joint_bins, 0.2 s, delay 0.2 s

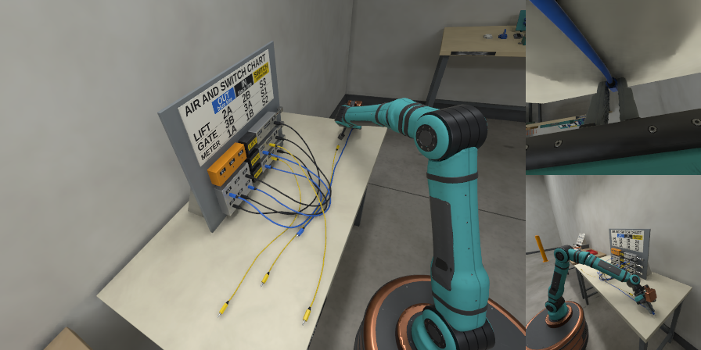R joints 58 22 94 -56 38 81, 445 -827 15, -14 -74 -66, 98 -18 0, 14. Camera 409 413 756, 34 -68 -65, -93 -34 -13

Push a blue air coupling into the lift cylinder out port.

127 121 127 138 128 113 1
